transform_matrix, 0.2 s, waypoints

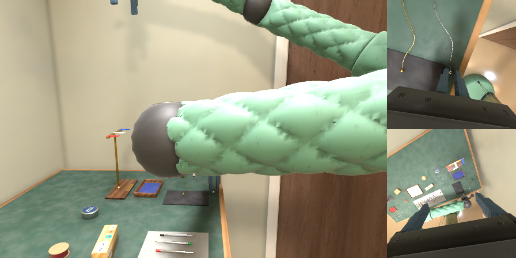R 906 -242 651, 0 0 -100, 0 -100 0, 110. L 638 -350 26, 3 -10 -99, -96 -27 0, 14. Camera 482 509 418, 26 -95 -19, -97 -26 -1
right matrix: 1.000 0.000 -0.002 0.906 0.000 -1.000 0.001 -0.242 -0.002 -0.001 -1.000 0.651; gripper: 0.110
left matrix: 0.273 -0.962 0.025 0.638 -0.956 -0.274 -0.103 -0.350 0.106 0.004 -0.994 0.026; gripper: 0.014

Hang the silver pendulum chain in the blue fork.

right matrix: 1.000 0.000 -0.001 0.906 0.000 -1.000 0.000 -0.242 -0.001 0.000 -1.000 0.651
left matrix: 0.273 -0.962 0.026 0.638 -0.956 -0.274 -0.103 -0.351 0.106 0.004 -0.994 0.020
